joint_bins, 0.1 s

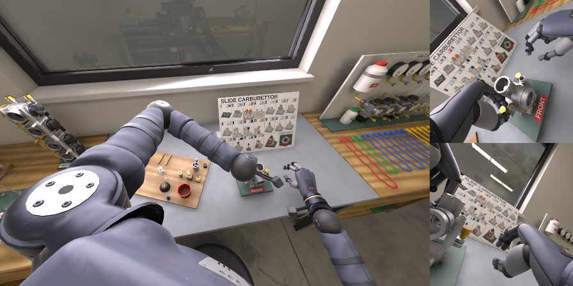R joints 12 28 -37 100 21 -11 18, 562 -52 73, 52 49 -70, 64 31 70, 23, tips 15 28 124, 23 65 125, 6 66 125, -10 41 66, -22 39 59. L joints 75 35 -102 125 30 -91 102, 452 96 93, 2 5 -100, -99 -10 -3, 10, tips 16 -34 124, 24 -57 124, 7 -61 125, -10 -43 56, -22 -42 51. Torso joints 722. Base. Head 32 48. Camera 117 42 632, 56 36 -74, 54 -84 0

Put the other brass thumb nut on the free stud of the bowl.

128 128 128 128 128 128 128 61 128 128 128 128 128 128 128 128 128 128 128 128 128 128 128 127 127 129 128 129 125 131 0 128 128 128 128 128 128 128 128 128 128 128 128 128 128 128 128 128 128 128 128 128
